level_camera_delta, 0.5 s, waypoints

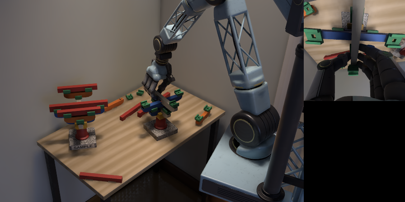R 35 1021 1596, -12 98 12, -83 -4 -55, 13, tips 0 -20 176, 30 17 178, 0 17 178, -30 17 179. Camera 1226, 1 56 83, 100 -1 0

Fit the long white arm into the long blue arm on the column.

R501504500503500502487t500519492i500489496m500488495r500487494
